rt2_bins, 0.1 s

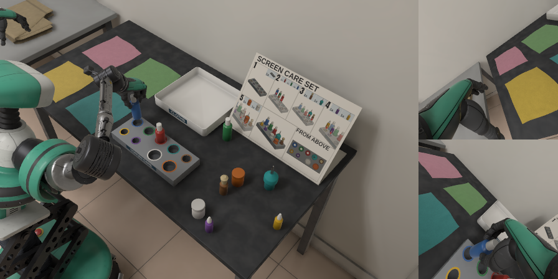R 499 -198 142, 1 -2 -100, 100 6 1, 27, tips 15 26 124, 24 67 125, 6 68 124, -10 43 56, -22 42 51. L 469 382 215, 0 0 -100, -100 0 0, 96, tips 15 12 123, 21 -106 124, 4 -106 125, -13 -107 122, -28 -104 102. Base. Camera -216 -1005 1124, 55 37 -75, 56 -83 1

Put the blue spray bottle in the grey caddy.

0 128 128 123 128 128 128 222 128 128 128 128 128 128 128 128 128 128 128 128 128 128 128 128 128 128 128 128 128 0 128 128 128 128 128 128 128 128 128 128 128 128 128 128 128 128 128 128
